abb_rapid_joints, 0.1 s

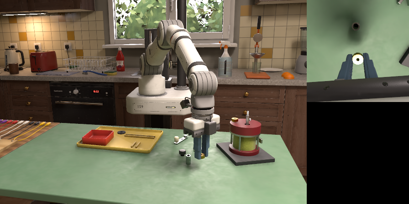R joints -22 61 58 0 62 -23, 716 271 58, -1 0 -100, -71 70 0, 20. Torso joints 535. Base. Camera 1568 271 438, -96 -17 -24, -17 99 -2
MoveAbsJ [-22.4,60.9,57.8,0.1,61.7,-23.2], vmax, fine, tool0;
g_MoveTo 20.3;
Set_torso [535.3];
Set_base [0.0,0.0,0.0];

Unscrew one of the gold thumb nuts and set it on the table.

MoveAbsJ [-22.1,63.7,57.8,0.0,58.6,-17.7], vmax, fine, tool0;
g_MoveTo 0.3;
Set_base [0.1,0.0,0.0];
